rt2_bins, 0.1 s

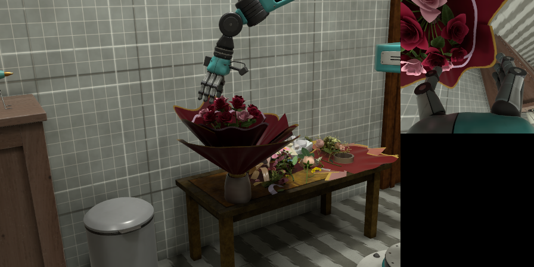R 358 645 404, 18 22 -96, -62 78 6, 93, tips 0 -54 122, 19 54 123, 0 54 123, -19 54 123. Camera -714 1235 604, 86 -43 -25, -46 -89 -6

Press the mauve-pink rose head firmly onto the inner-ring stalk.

0 127 128 131 128 128 128 28 128 127 128 128 128 128 128 128 128 128 128 128
